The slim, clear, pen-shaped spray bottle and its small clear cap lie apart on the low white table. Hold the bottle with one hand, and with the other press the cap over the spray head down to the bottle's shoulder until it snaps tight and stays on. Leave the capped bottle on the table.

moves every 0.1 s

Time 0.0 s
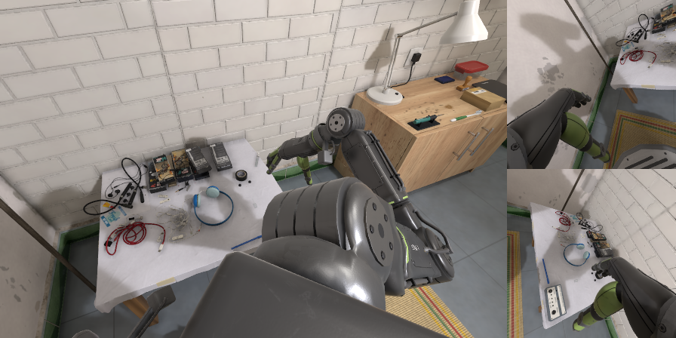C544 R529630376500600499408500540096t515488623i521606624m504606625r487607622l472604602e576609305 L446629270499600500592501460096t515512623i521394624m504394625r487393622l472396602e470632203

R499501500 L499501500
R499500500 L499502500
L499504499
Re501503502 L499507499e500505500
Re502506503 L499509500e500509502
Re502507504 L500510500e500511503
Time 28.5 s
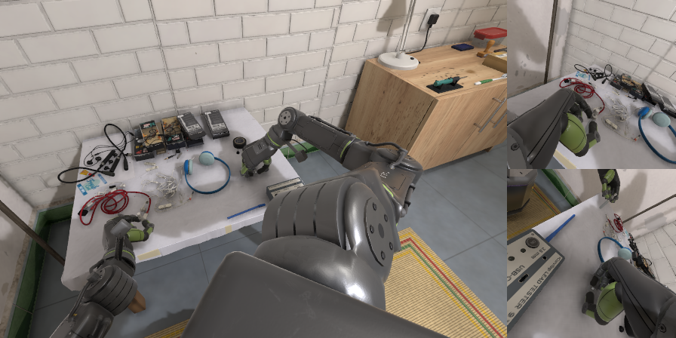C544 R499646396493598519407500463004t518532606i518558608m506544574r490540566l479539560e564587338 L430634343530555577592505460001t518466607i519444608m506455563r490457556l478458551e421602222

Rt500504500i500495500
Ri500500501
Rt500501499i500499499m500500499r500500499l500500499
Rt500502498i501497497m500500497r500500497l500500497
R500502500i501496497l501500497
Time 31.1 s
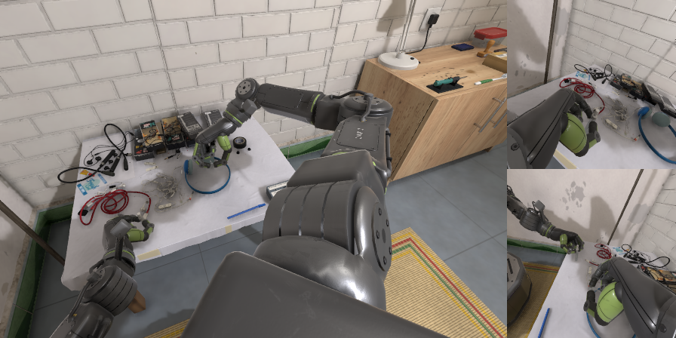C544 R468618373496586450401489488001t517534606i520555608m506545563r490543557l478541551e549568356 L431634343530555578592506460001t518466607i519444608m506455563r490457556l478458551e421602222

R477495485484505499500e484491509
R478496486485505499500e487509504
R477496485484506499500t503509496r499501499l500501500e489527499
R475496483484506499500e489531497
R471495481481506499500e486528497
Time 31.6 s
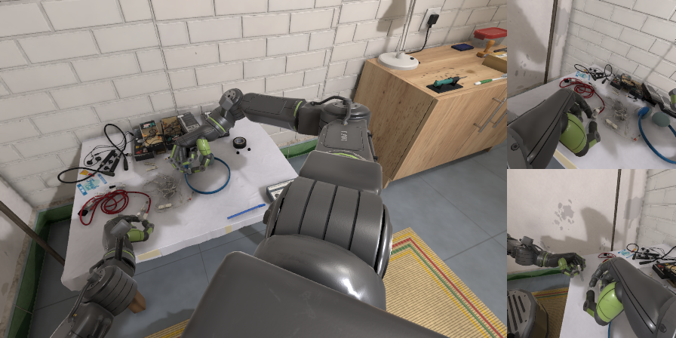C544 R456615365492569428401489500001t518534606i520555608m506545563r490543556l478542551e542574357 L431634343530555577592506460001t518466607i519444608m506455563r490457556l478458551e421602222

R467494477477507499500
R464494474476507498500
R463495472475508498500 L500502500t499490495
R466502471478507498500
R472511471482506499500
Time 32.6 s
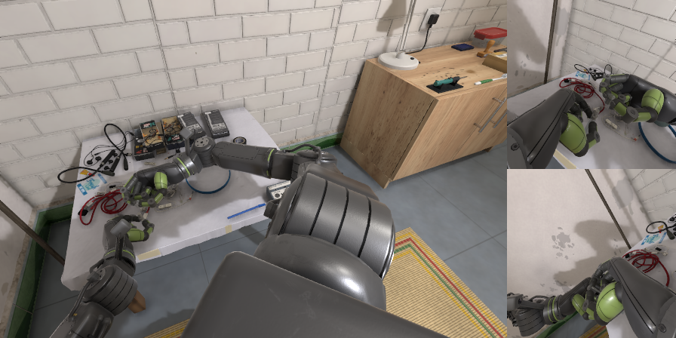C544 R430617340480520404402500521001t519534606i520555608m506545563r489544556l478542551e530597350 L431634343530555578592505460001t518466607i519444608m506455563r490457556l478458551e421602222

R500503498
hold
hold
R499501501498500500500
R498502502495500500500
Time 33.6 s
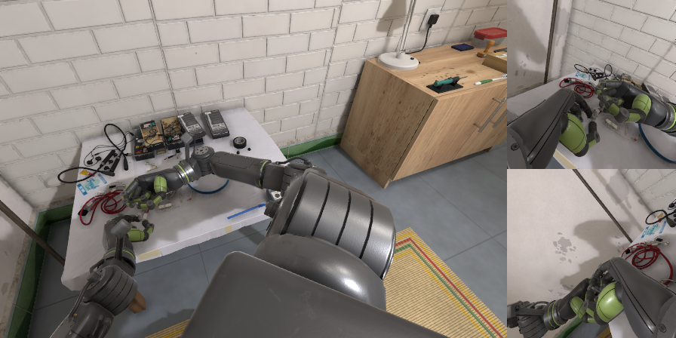C544 R428620341480504402402504520001t519534606i520555608m506545563r489544556l478542551e525604346 L431634343530555578592505460001t518466607i519444608m506455563r490457556l478458551e421602222

R500508499
R500505499500500500500
hold
hold
R500502498
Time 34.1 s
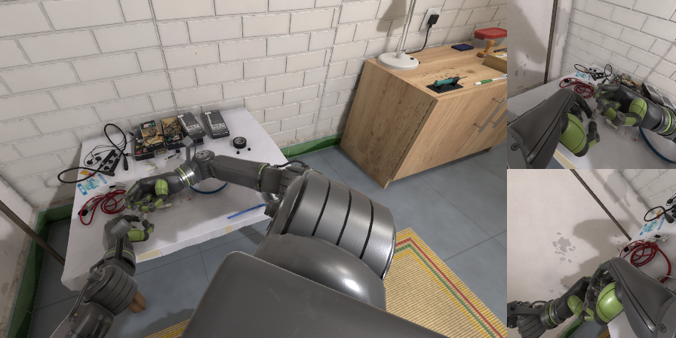C544 R428622341480503402402504520001t519534606i520555608m506545563r489544556l478542551e524605346 L431634343530555577592505460001t518466607i519444608m506455563r490457556l478458551e421602222

R500503497
R500503497
hold
hold
hold
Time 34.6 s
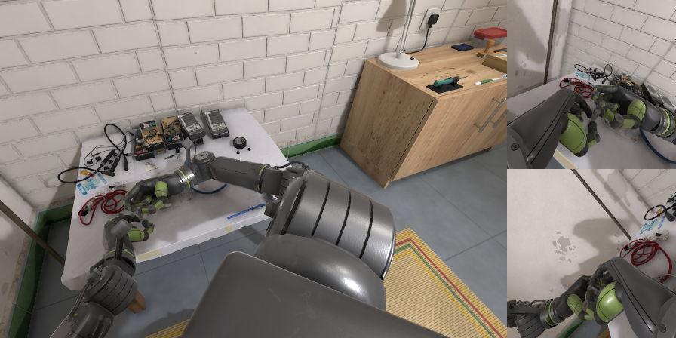C544 R428622340480503402402504520001t519534606i520555608m506545563r489544556l478542551e524605345 L431634343530555578592505460001t518466607i519444608m506455563r490457556l478458551e421602222

R499501499
R499502499
R499503499
R500504500
R500503500
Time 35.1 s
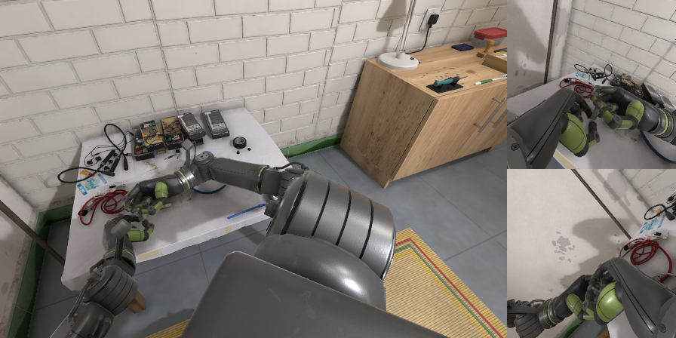C544 R428623340480503402402504520001t519534606i520555608m506545563r489544556l478542551e524605345 L431634343530555577592505460001t518466607i519444608m506455563r490457556l478458551e421602222

hold
hold
R500503499
R500504499
R500505500
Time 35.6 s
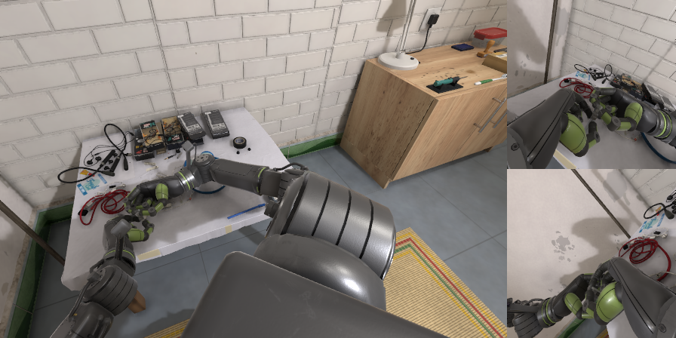C544 R428624339480503402402504520001t519534606i520555608m506545563r489544556l478542551e524606345 L431634343530555577592505460001t518466607i519444608m506455563r490457556l478458551e421602222

R500505500
R499505500
R499504500
hold
hold
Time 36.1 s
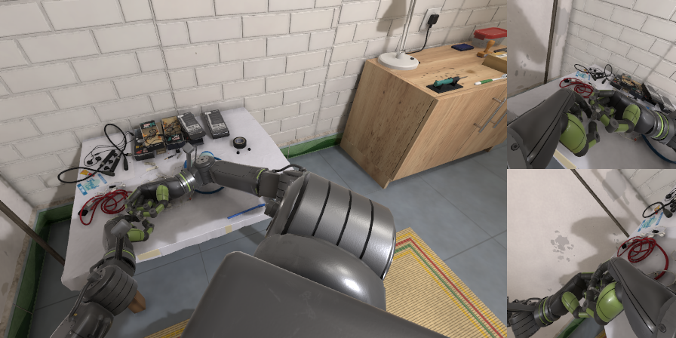C544 R428626340480503402402504520001t519534606i520555608m506545563r489544556l478542551e523606344 L431634343530555577592505460001t518466607i519444608m506455563r490457556l478458551e421602222

Rt501507497i501492495
Rt500502499i500497498
Rt500499500i500501500
Rt500497500i500503500
R500501499t500495500i500504500
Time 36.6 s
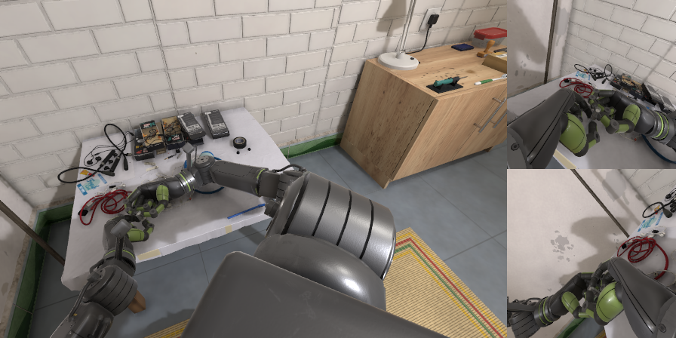C544 R428626340480503402402504520004t519532606i520558609m506545563r489544556l478542551e523606344 L431634343530555577592505460001t518466607i519444608m506455563r490457556l478458551e421602222

Rt498489500i498513499m500499505r500498503l501498503
Rt498493500i498511499m500498507r500499503l501497504
Rt499497500i498506500m500499507r500499505l500499503
Rt500501500i499501500m500500506r500499503l500500502
Rr501497504l500500502
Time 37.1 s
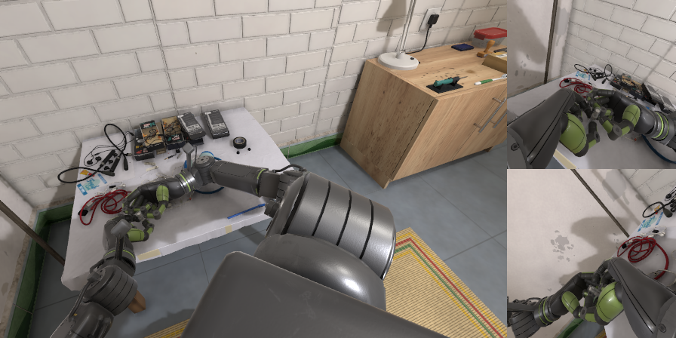C544 R428626340480503402402504520017t517525606i517569608m506543573r490541561l478540555e523606344 L431634343530555577592505460001t518466607i519444608m506455563r490457556l478458551e421602222

Rr500499505
Rm500500501r500499503l501500502
Rr500500502
R500501500r500500501l500500502
R500501500502500502500
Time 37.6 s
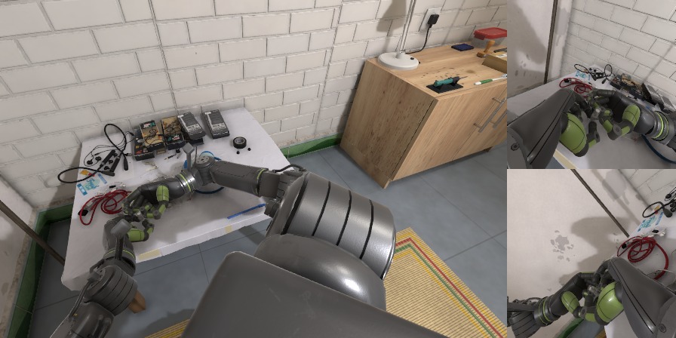C544 R428626340480503402402503520016t517525606i517569608m506543574r490540566l478540558e523606344 L431634343530555577592505460001t518466607i519444608m506455563r490457556l478458551e421602222

R500501499504500504500l500500501
R501499499505500506500
R501496499506500507500
R502492499504500505500l501499501
R503490498
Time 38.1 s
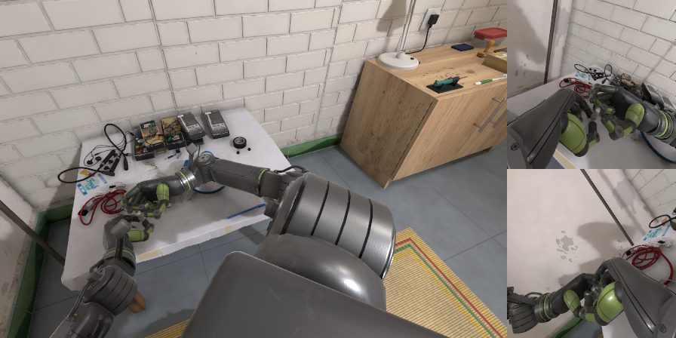C544 R429624339479509403402492520016t517525606i517569608m506543574r490540566l478540559e524607343 L431634343530555577592505460001t518466607i519444608m506455563r490457556l478458551e421602222

R507493498
R511497498
R511500498
R509501498
hold
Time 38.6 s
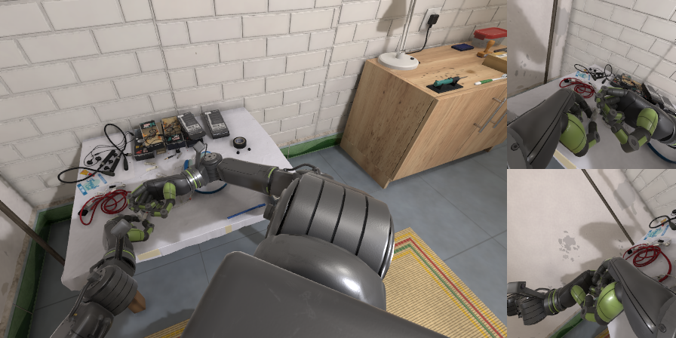C544 R434622338479509403402492521016t517525606i517569608m506543574r490540566l479539560e530606344 L431634343530555577592505460001t518466607i519444608m506455563r490457556l478458551e421602222

Lt501490495i502510493
hold
hold
R500502499
hold
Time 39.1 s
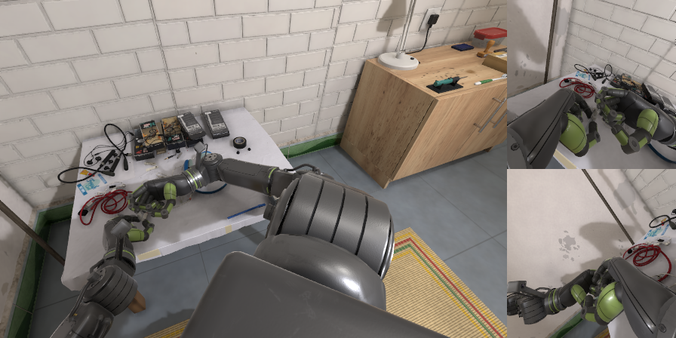C544 R434622338479509403402492520016t517525606i517569608m506543574r490540566l479539560e530606343 L431634343530555577592505460001t518466607i519444608m506455563r490457556l478458551e421602222

R500504499
R499505499
R499504499
R500504500
hold
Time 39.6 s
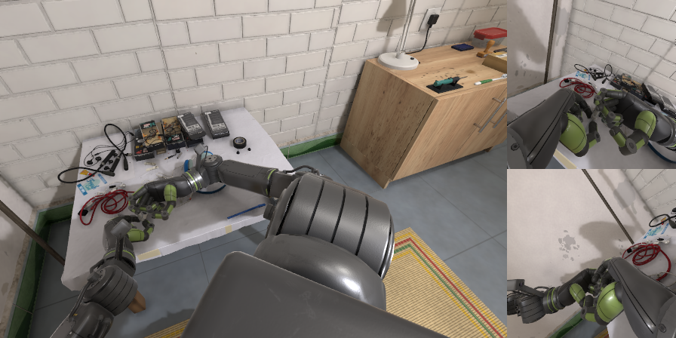C544 R434624338479509403402492520016t517525606i517569608m506543574r490540566l479539560e529606343 L431634343530555577592506460001t518466607i519444608m506455563r490457556l478458551e421602222

hold
R500505499
R500506499
R500507499i499500500
R500508500
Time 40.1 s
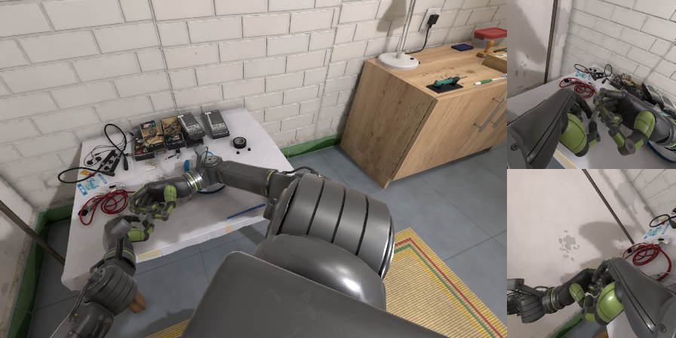C544 R434624338479509403402491520016t517525606i518569607m506543574r490540566l479539560e529607343 L431634344530555577592506460001t518466607i519444608m506455563r490457556l478458551e421602222

hold
Ri498500501
hold
hold
R500508499i498501500
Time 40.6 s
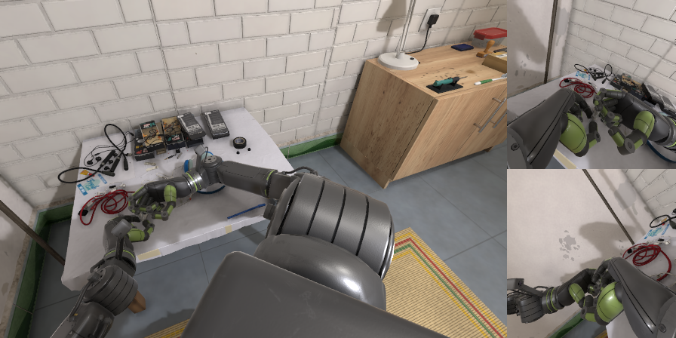C544 R433624338479509403403491520016t517525606i518568608m506543574r490540566l479539560e528607343 L431634344530555577592506460001t518466607i519444608m506455563r490457556l478458551e421602222

R500510499
R501511499
R501512499i497501500
hold
hold
